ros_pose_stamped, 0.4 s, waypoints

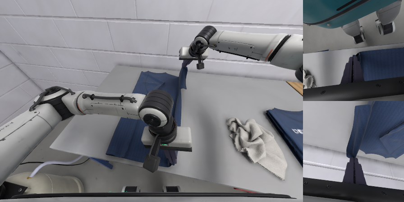R 748 -209 966, 65 -2 -76, 3 100 1, 2. L 238 -79 876, -16 -26 -95, 16 95 -29, 2. Base. Head 0 48. Camera 149 0 1289, 67 0 -74, 0 -100 0
right_pose: {position: {x: 0.7480, y: -0.2092, z: 0.9657}, orientation: {x: 0.016, y: 0.939, z: -0.003, w: 0.344}}
right_gripper: {position: 0.0019}
left_pose: {position: {x: 0.2378, y: -0.0786, z: 0.8757}, orientation: {x: -0.090, y: -0.984, z: 0.139, w: 0.068}}
left_gripper: {position: 0.0017}
base: {forward: 0.0000, left: 0.0000, turn_left: 0.000}
head: {pan: -0.001, tilt: 0.839}

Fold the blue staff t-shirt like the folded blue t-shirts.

right_pose: {position: {x: 0.7552, y: -0.1607, z: 0.9731}, orientation: {x: -0.006, y: 0.933, z: 0.006, w: 0.361}}
right_gripper: {position: 0.0028}
left_pose: {position: {x: 0.2417, y: -0.0580, z: 0.8795}, orientation: {x: -0.088, y: -0.975, z: 0.193, w: 0.064}}
left_gripper: {position: 0.0008}
